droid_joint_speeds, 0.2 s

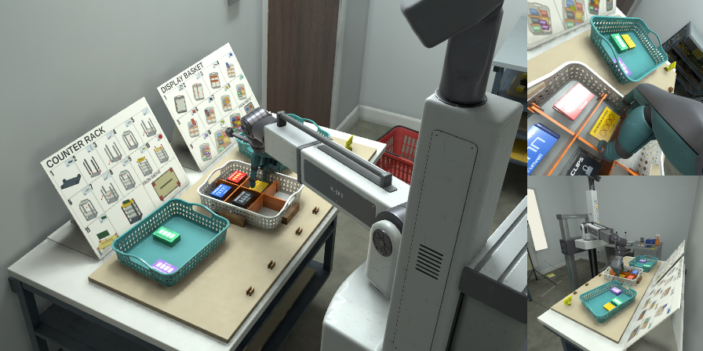R joints 19 84 148 -18 -74 63, 667 -243 70, -6 28 -96, 20 -94 -29, 36, tips 16 8 122, 16 84 123, 7 32 70, -8 29 64, -17 31 56. Torso joints 704. Base. Camera -341 934 1139, 53 -63 -56, -76 -65 1

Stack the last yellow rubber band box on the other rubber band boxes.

[0.00, 0.20, -0.012, 0.02, -0.19, -0.06, 0.62, 0.000, 0.000, 0.000, 0.000, 0.005, 0.000, 0.000, 0.005, 0.038, -0.002, 0.002, 0.018, -0.001, 0.000, 0.037, 0.000, 0.000, 0.000, 0.00]
